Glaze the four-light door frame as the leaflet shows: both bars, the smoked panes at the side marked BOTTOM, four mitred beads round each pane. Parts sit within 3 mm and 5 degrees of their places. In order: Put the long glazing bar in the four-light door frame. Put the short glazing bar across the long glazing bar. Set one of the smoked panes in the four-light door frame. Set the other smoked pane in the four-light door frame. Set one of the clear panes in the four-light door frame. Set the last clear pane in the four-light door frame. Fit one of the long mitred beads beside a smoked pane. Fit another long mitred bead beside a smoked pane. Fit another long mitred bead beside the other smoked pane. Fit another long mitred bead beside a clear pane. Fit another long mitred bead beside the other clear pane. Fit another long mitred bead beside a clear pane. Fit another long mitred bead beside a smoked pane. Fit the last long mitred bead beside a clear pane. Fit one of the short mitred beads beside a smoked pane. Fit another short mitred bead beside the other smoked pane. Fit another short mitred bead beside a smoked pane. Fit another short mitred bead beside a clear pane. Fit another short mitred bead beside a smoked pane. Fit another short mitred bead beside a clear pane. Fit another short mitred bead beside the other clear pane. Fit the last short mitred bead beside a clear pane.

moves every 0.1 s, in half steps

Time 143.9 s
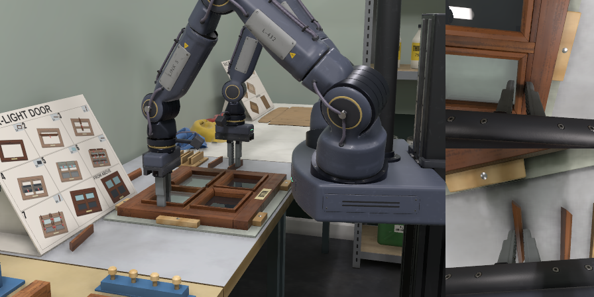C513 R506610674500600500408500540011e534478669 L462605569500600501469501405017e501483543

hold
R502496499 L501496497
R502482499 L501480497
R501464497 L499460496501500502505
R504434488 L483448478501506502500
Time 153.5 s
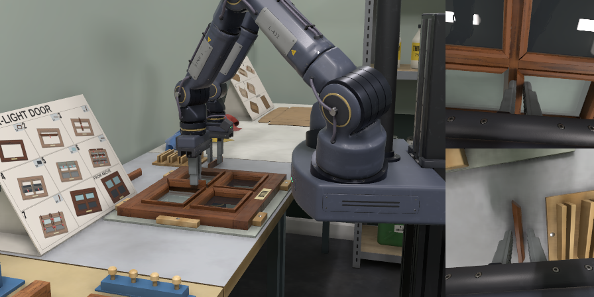C513 R491610685500600500407500536021e529484673 L480602600502600499469500405011e512482563

R501498497500500500500 L500498496499500498500
L501500497
L502502499499500496500
L500504500
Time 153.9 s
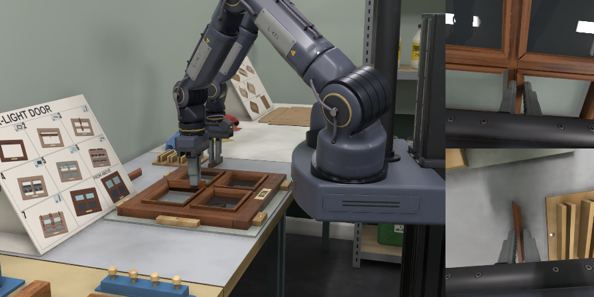C513 R491610685500600500407500536011e529484673 L480602600504600498469500405011e511483563

L498504501
L500506500501500504500
L502508499503500507500
L503512497503500507500
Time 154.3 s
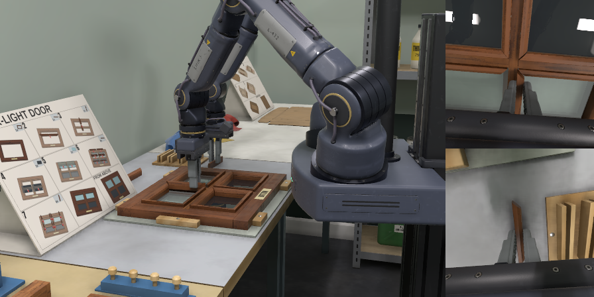C513 R491610685500600500407500536011e529484673 L480604600502600499469500405011e511484564

L503512497502500506500
R501498497
hold
L502498499
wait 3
L501498497500500500510
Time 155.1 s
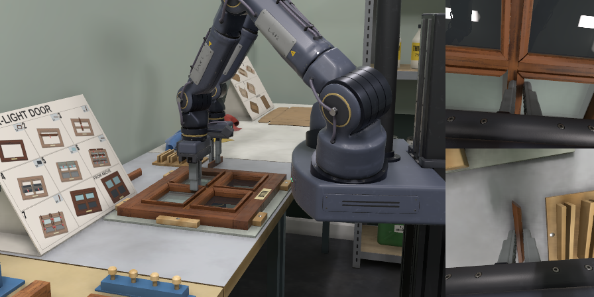C513 R490610685500600500407500536011e529484673 L480605600500600500469500405011e511484565

L501498497500500500506
hold
hold
R502490499 L502490499
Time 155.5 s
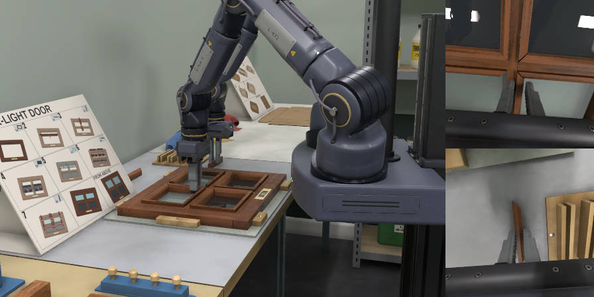C513 R490610685500600500407500536011e529484673 L480605600500600499469499405017e511484565

R502476499 L502470499
R502450493 L500448483501500502540
R501424485 L500436455500500500540
R498422471500486500500 L496434420500500500540
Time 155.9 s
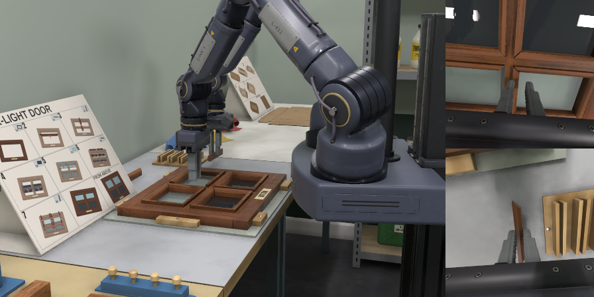C513 R490601684500600500407500536011e534478670 L479596596499600500469499405017e514478559

R495450448500462500500 L493442385500500500540
R495482436499444498500e508490493 L490452365500500500540
R496496438499434498500 L491456356500500500538
R495500448498434501500 L492458360
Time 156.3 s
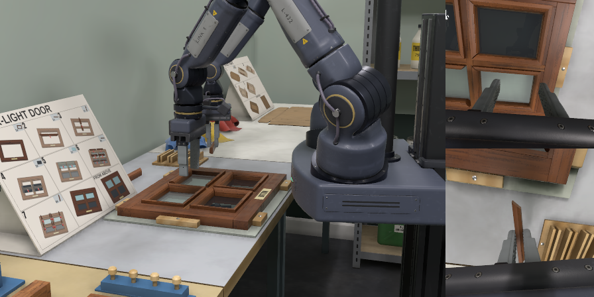C513 R489595674501600500400501503011e537474668 L477586571499600500469500405068e518468539

R495500448498432501500 L491456358
R495500448498434501500 L492458360499500498500
R497500446499432498500 L491458358
R497500448499432498500 L490458361
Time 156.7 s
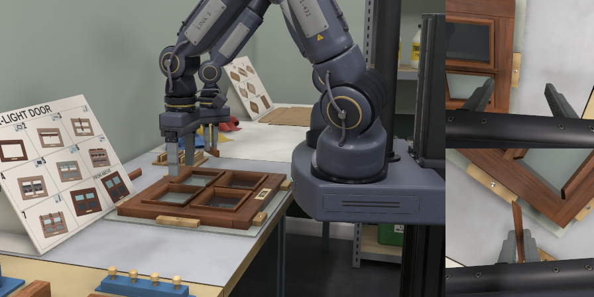C513 R488595663501600499410500456011e536474667 L475577543500600501469500405080e525462519

R495500448500432500500 L491460369
R496500450498434501500 L495466395
R495500448498432501500 L496476427
R497502446497436499500e484512502 L498486460
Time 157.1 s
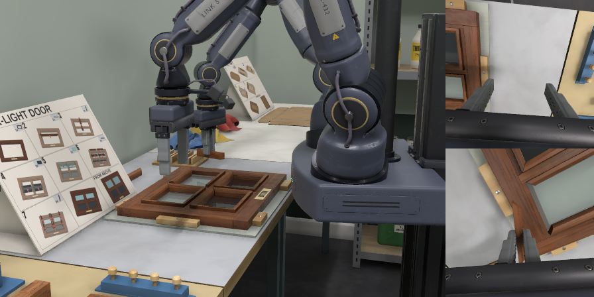C513 R487595653501600499441500419011e534475666 L474570520500600500469500405080e532460508

R496506439499440498500e477514496 L500494483
R497512448500458500500e474514493
R497518465500480500500
R500518483
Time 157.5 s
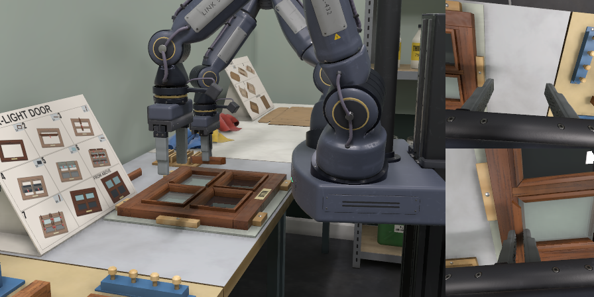C513 R486597642502600499469500405011e529478665 L473570518500600500469500405080e532460507

R500510494
hold
R502498499
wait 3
R503500501
L503500501
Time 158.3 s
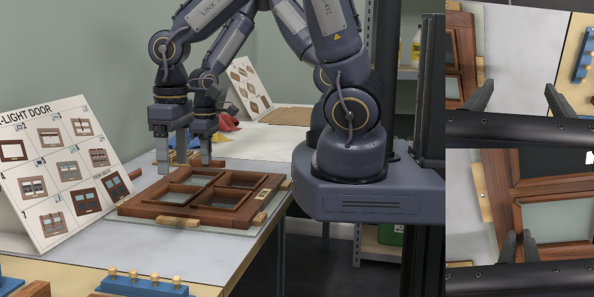C513 R486599642503600499468500405011e527479665 L473570518500600500469500405080e532460507

R503500501
hold
hold
R504506499498500501500
R505514496496500501500
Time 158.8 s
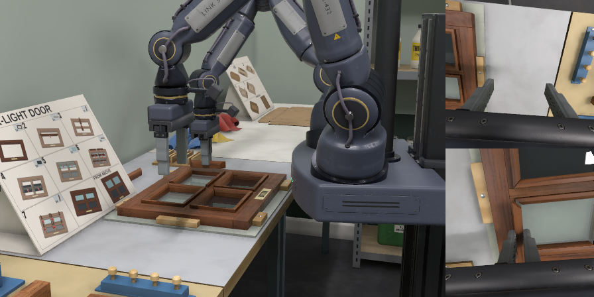C513 R486600642502600498468499405011e527479665 L473570519500600500469500405080e532460507

R503514497
R500508496
R500502496
R502500495
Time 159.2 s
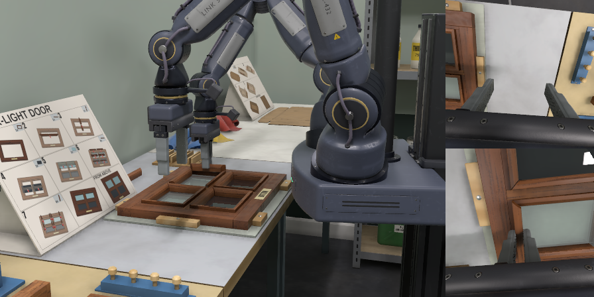C513 R486602641502600498468498405011e526480665 L473570519500600500469500405080e532460507

L502498499
R502500499
R502502499499500498500
R502504499499500496500
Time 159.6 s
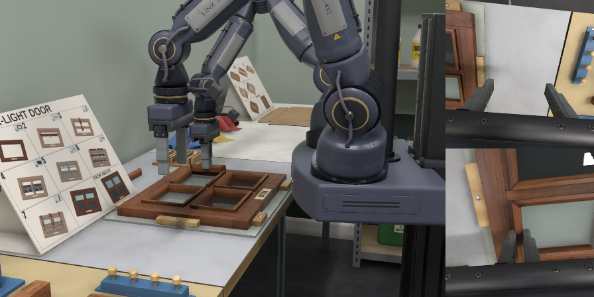C513 R486602641503600498469499405011e526481665 L473570519500600500469500405080e532460507

R500504500499500496500
R500504500
R500506500501500504500
R503508501503500507500
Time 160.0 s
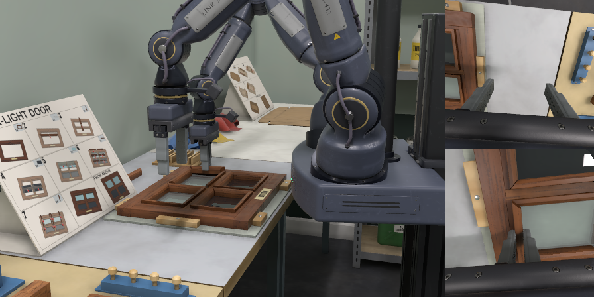C513 R486604641503600498469499405011e524482665 L473570519500600500469500405080e532460507

R504510500503500507500
R504508499500500506500
R502506499
hold
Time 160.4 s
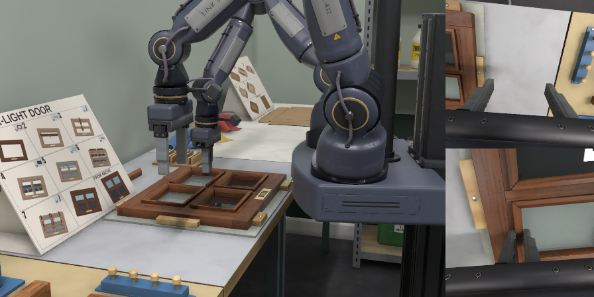C513 R486605641499600498469498405011e524481664 L473570518500600500469500405080e532460507

hold
R502500499500500500510
R502500499500500500506
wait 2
R503496501
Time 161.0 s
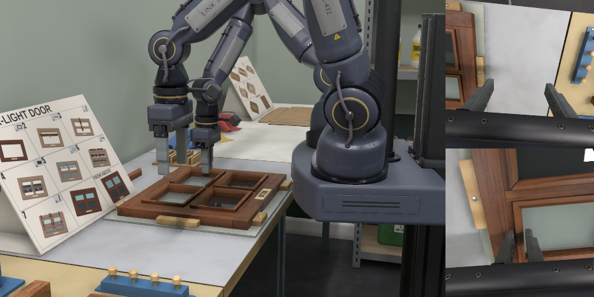C513 R486605641499600498469498405017e524482664 L473570518500600500469500405080e532460507

R503480501
R496462501501502502505
R474450504500510500500
R447450507500522500500
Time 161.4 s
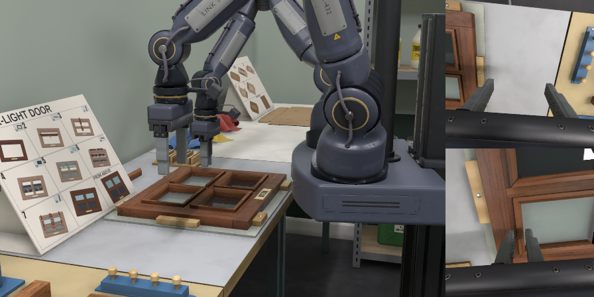C513 R485601641499600498468498405017e527479664 L473570519500600500469500405080e532460507

R430468512500544500500
R425488511502562499500
R427500510501572497500
R429500510500574500500e459526481
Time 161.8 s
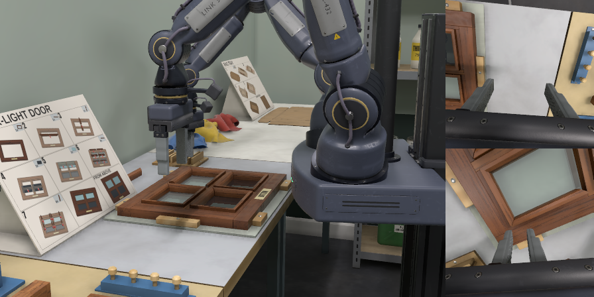C513 R469595643500600499433499426022e522481661 L473570518500600500469500405080e532460507

R431500511500574500500e461528483
R430500512501576502500e460528479
R429500510500576500500
R431500509500574500500
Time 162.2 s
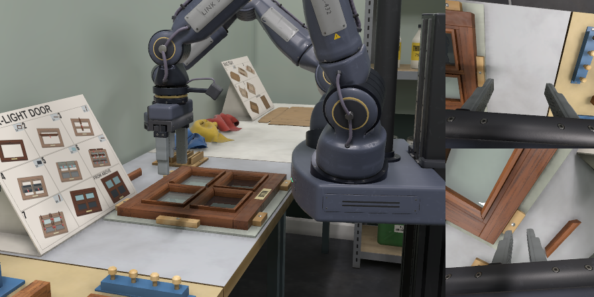C513 R456596646499600499406499465022e514487657 L473570519500600500469500405080e532460507

R431500511502574499500
R430502512503572501500
R421508513501562502500
R423516512501548502500
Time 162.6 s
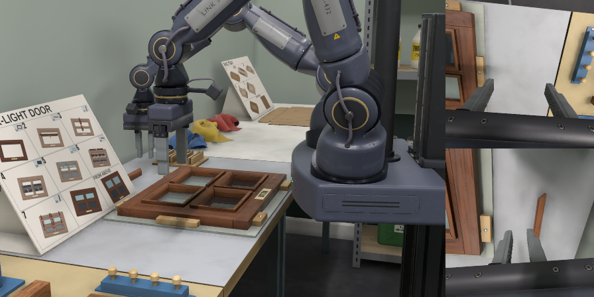C513 R439596648500600500402500520022e505495651 L473570518500600500469500405080e532460507

R445528508500528500500
R475534503
R496526501
R503508501501500502500
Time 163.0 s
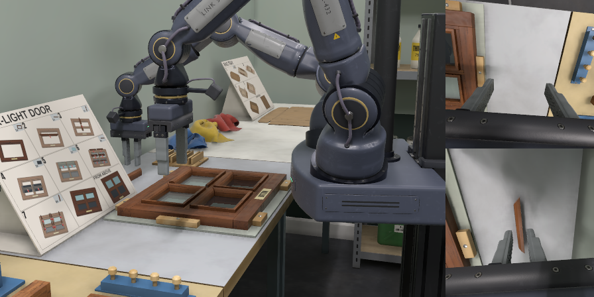C513 R431602649501600500405501532022e499504649 L473570518500600500469500405080e532460507

hold
hold
R502514499
R502528499
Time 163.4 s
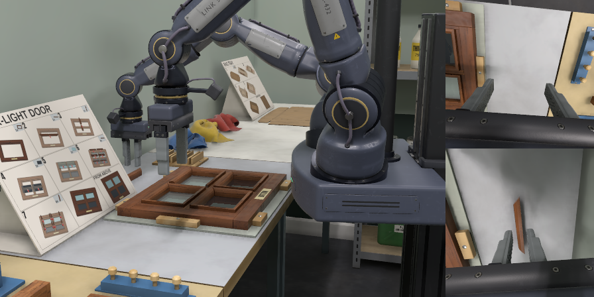C513 R431603649500600500405500532022e499505648 L473570518500600500469500405080e532460507

R504534499500498500500
R502530499500498500478
R502518499
hold
